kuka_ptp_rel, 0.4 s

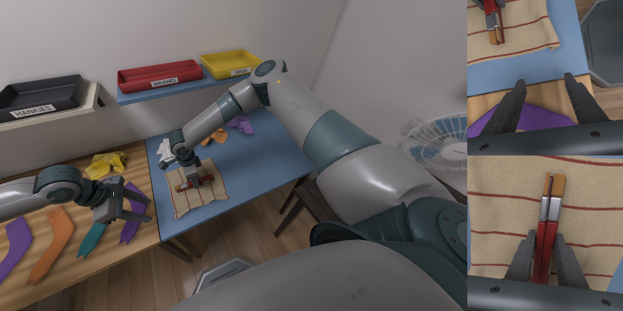R joints 93 12 -121 100 87 -60 -3, 542 -11 16, 0 -1 -100, 100 2 0, 28. L joints 81 56 -99 130 81 -62 -16, 450 177 89, 0 -34 -94, -100 0 0, 61. Torso joints 706. Base. Head -23 49. Camera 128 -28 648, 60 -25 -76, -38 -92 0

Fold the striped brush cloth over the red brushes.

R: PTP_REL {A1 0.00, A2 -0.05, A3 0.01, A4 0.13, A5 -0.07, A6 -0.02, A7 0.20}
R: GRIP(25.8)
